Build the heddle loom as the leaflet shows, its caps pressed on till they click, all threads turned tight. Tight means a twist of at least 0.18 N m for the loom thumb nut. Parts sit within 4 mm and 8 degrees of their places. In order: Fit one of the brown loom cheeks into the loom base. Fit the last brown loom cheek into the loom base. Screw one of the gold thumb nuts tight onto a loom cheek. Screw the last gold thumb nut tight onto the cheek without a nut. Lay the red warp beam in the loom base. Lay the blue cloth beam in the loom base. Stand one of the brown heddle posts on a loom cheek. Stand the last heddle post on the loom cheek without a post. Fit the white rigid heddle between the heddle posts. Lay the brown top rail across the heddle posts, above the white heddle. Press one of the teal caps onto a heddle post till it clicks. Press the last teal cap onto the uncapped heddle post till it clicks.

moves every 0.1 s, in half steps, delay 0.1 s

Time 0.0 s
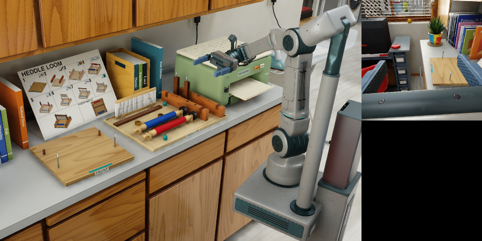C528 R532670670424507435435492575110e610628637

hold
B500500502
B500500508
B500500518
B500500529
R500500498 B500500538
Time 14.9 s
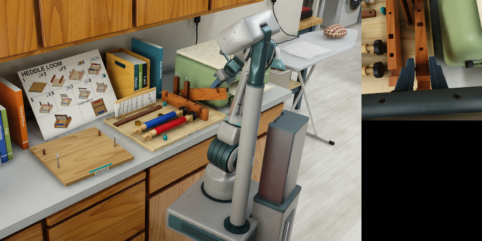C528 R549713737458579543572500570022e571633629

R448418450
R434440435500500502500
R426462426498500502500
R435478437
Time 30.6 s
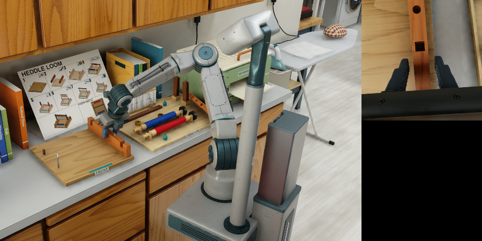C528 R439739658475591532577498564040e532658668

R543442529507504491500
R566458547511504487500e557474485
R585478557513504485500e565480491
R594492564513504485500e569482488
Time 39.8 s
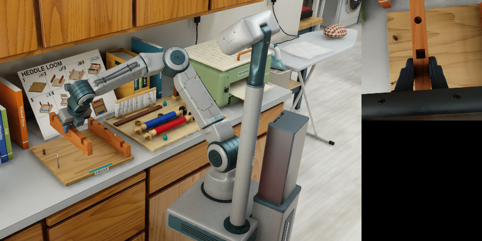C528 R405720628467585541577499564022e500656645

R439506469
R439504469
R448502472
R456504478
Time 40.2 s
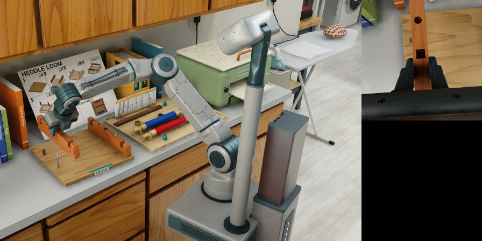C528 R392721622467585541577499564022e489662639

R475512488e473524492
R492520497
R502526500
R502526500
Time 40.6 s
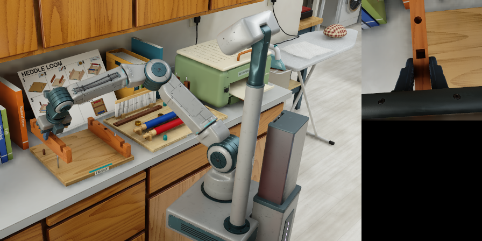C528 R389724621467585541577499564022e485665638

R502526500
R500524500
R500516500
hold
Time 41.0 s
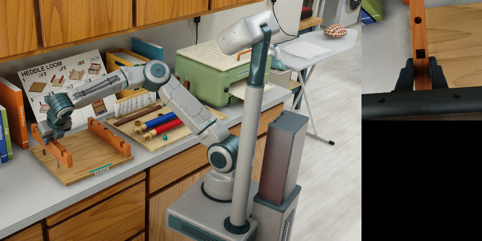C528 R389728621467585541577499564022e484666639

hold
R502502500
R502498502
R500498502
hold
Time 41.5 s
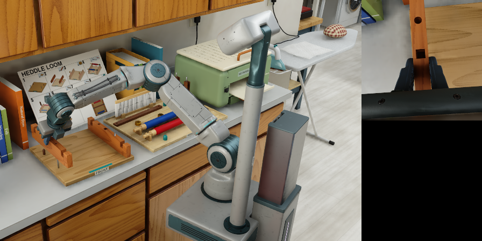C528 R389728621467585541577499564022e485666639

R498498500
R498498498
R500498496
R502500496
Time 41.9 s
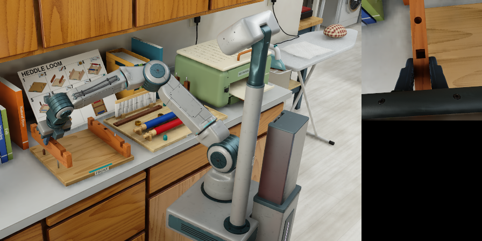C528 R389728620467585541577499564022e484667638

R504498498
R504498500
hold
R504498502
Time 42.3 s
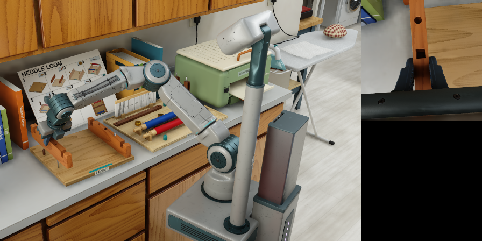C528 R389729620466585541577499564022e485666638

hold
R502498502
hold
R500500502
R500502502
R500504500
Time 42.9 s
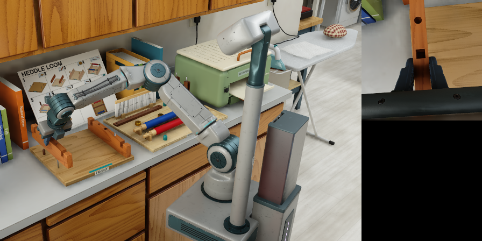C528 R389729621467585541577499564022e485666638

hold
hold
hold
R502514500
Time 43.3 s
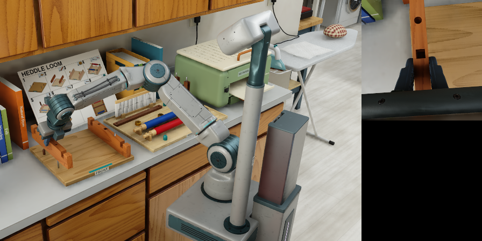C528 R389729621467585541577499564022e484666638

R500530500
R500540500
R500538500e491518509
R502534500
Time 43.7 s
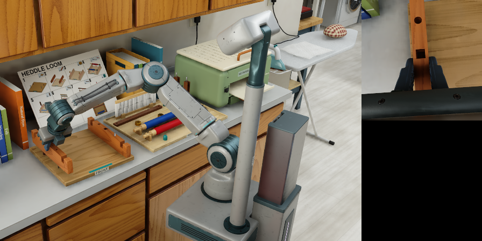C528 R389737621467585541577499564022e483669639

R502532500
R502520500500500498500
hold
hold
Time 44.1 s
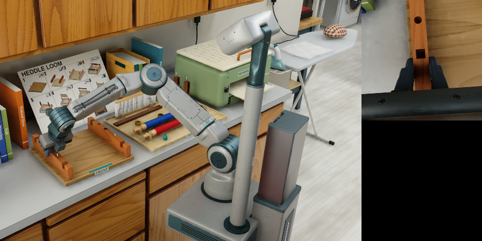C528 R389741621466584542577499564022e482671640

R500502500498500498518
hold
hold
hold
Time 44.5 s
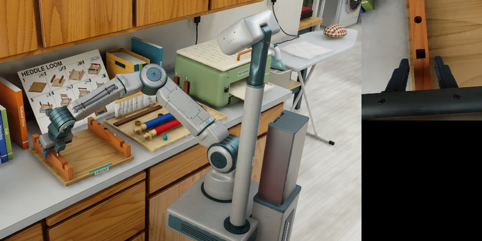C528 R389741621467585541577499564040e482671640

hold
hold
R500476500
R504452504498500500500
R520436518496502498500
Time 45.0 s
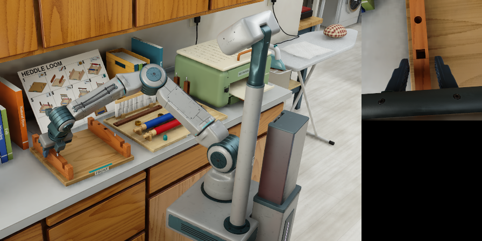C528 R389738621467585541577499564040e483669639

R537442539494504495500e543472531
R555460560491504493500
R566482575487506493503
R573492580487506493500
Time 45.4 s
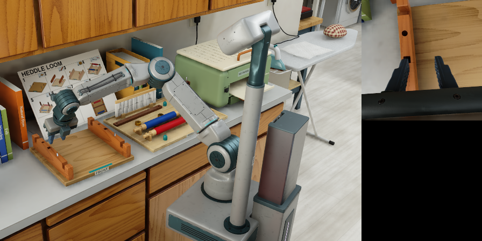C528 R397728629471588537578499562040e494663648

R573498580487506491500e571484556
R573500578487506491500e569492554
R573500580487508491500e570494550
R575500580489508491500e570494544
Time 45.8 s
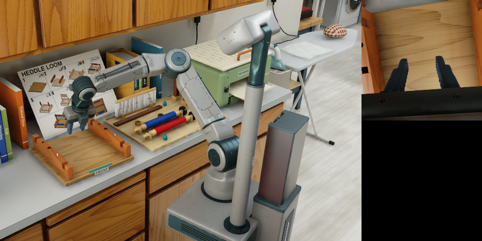C528 R413728646478593530581501559043e509660659

R573500578489506491500e570496542
R573502578487506491500e570500540
R573502580487506491503e569504536
R575506580487506491500e567508535
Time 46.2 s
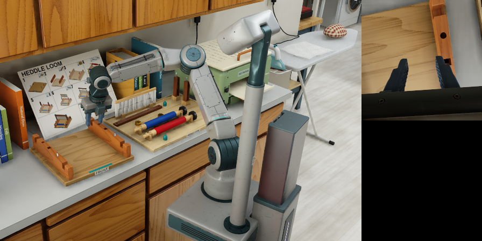C528 R428729662485596523584500555043e524659667

R573508578487506491500e563512533
R573510578487508491500e561514531
R573512578489508491500e556518527
R573516578489506491500
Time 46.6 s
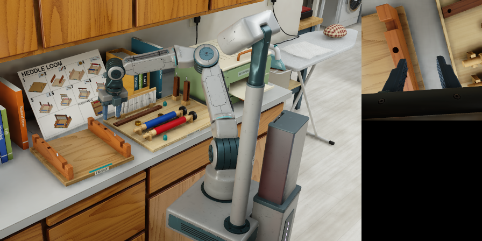C528 R443730678492599514586500550046e537662673

R571522578487506491500
R571526576487506491500
R568528575489506493500
R559528563491506493500e534528523
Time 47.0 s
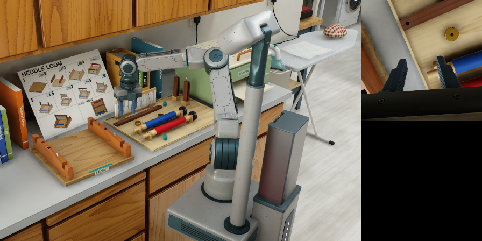C528 R458735694498600506588499547046e547667678

R546526550492506495500
R524516528
R509506509
hold
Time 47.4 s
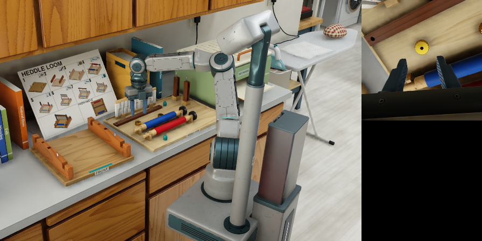C528 R466739703501600501590499544046e550671681

hold
hold
hold
R498498498
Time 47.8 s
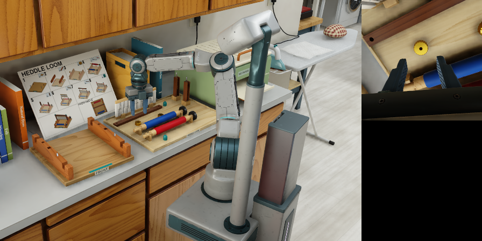C528 R466739703501600501590498544046e550671681

hold
R498500498
hold
hold
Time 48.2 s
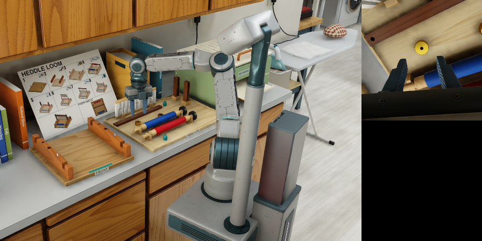C528 R466739702501600501590498544046e550671681

hold
R500520502
R499542506
R499552506500500498500
R497548506
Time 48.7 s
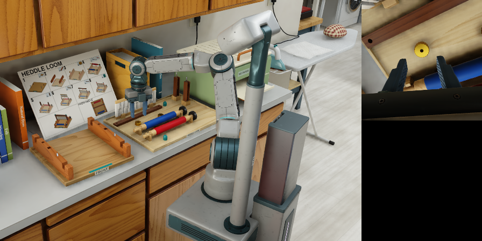C528 R466745703501600501590498544046e549673683

R498540504
R498534504
R498520504e501518510
R500508502e502510506
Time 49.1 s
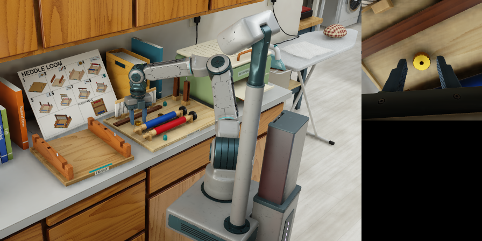C528 R465753704502600501590498544046e548677685

hold
hold
R500500498500500500460
R500500500500500500460
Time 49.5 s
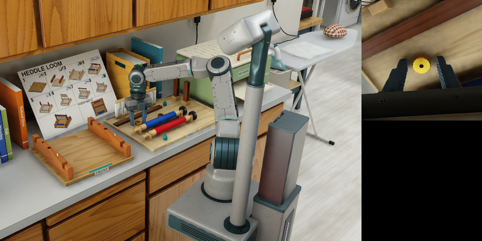C528 R465753704502600501590498544046e548677685

R500500500500500500460
hold
hold
hold
R491472485500492500500
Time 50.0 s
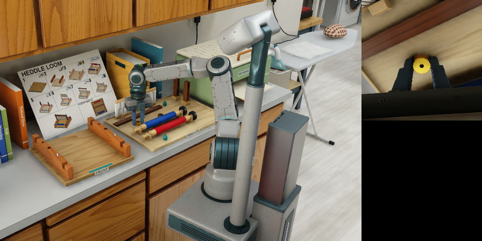C528 R465753704502600501590498544027e548677685

R479444470500484500500
R464422449500474500500
R457422437500466500500
R450424428500464500500e464478481
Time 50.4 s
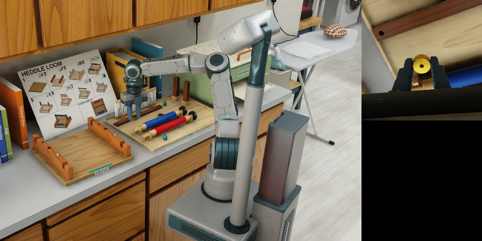C528 R459740695502600501581498559027e544671681

R447430424500462500500
R443442418500462500500
R441454413500462500500
R438466409500462500500e438496483
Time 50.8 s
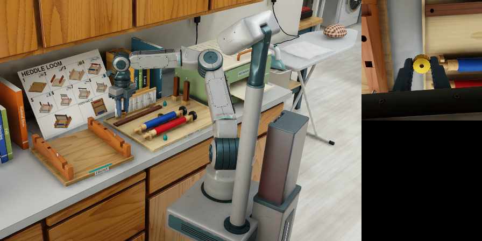C528 R447727679502600502562497578027e534667677

R436474407498462500500
R434486407498462500500
R434492405500462500500
R434496405500462500500e424512474
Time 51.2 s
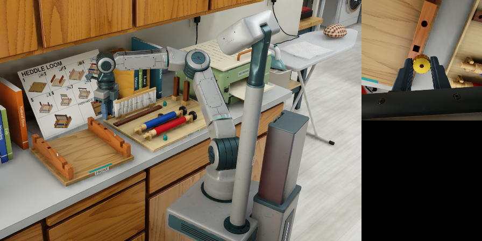C528 R434723659502600502539498592027e520668672

R434498405500464500500e421516470
R434502405500464500500e421518464
R436504405500464500500e420518458
R436508405500464502500e422522456
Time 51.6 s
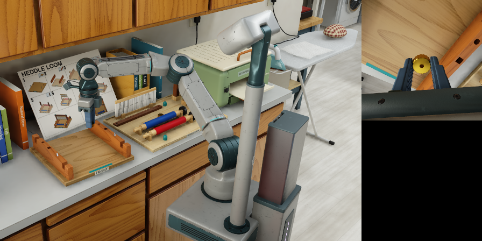C528 R420724640502600502513498599027e503671665

R434510407500464502500
R434512405500464500500
R436514407500464500500
R445516418500468500500
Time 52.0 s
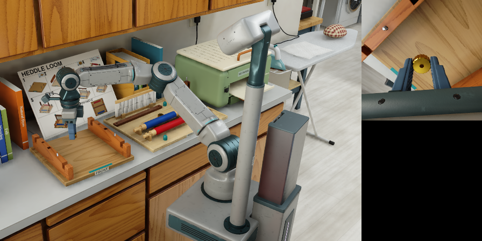C528 R406726620501600503487498599027e486676653

R456514435498476502500e450526454
R475508464498486502500e472520476
hold
hold
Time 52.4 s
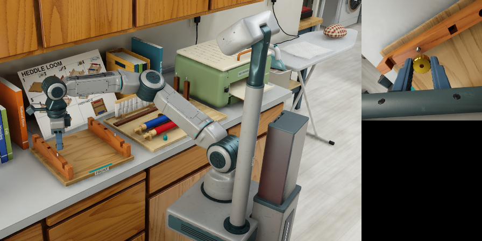C528 R400728611500600502475498597027e480680646

hold
R500500500
hold
R496508496
R487524487
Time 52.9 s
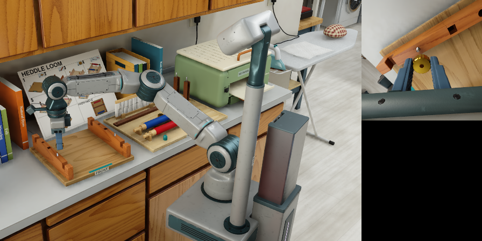C528 R400728612500600502475498597027e479680646

R485536485
R491536493
R500524500
R502510502500500500500
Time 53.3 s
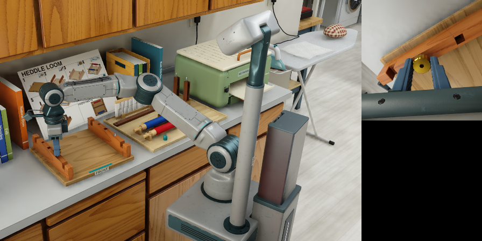C528 R398735609500600502475498597027e477683646

hold
hold
R502502500500548500500
R502502500500598500500e499486492
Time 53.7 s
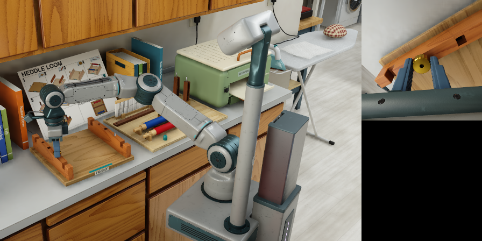C528 R398735610500600502478498597027e478682645

R502502500500622498500
R502502500500624498500
R502502500500624500500e503478488
R502502500500624500500
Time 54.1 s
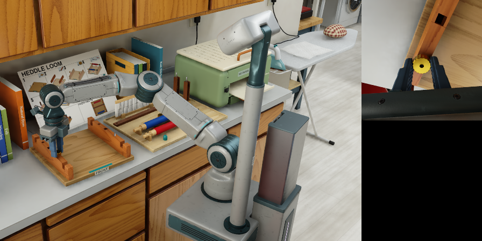C528 R398735610500600502558498581027e479678643

R502502500500624500500
R502502500500624500500e503478484
R502502500500624500500
R502502500500624500500
